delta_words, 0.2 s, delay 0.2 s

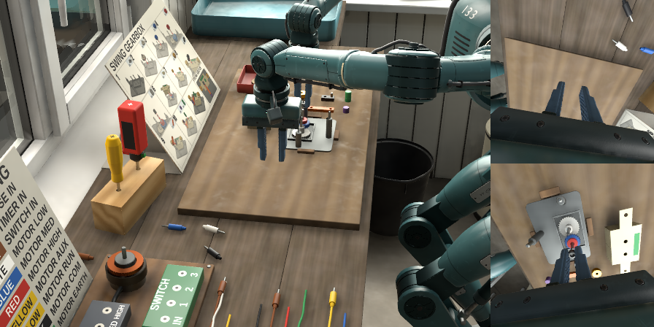R 116 875 1652, 0 100 0, -98 0 19, 11. L 35 831 1346, 1 100 0, -98 1 19, 27. Base. Camera 973, -1 54 84, 100 2 0

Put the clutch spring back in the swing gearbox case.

R down 4 tipaway 0 close 11 L tipaway 0 B500500500
